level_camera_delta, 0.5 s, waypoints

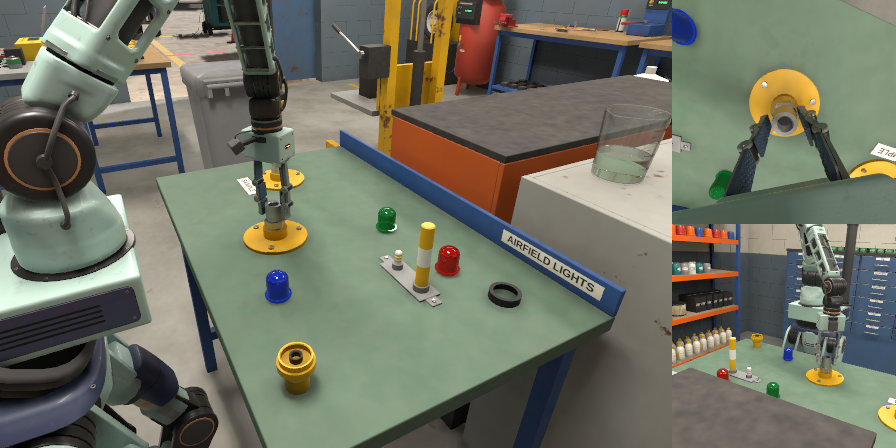R -140 454 886, 1 100 1, -88 0 47, 49. Base. Camera 1335, 0 49 87, 100 0 0

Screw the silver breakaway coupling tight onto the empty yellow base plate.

R500500500500500500452 B500500500
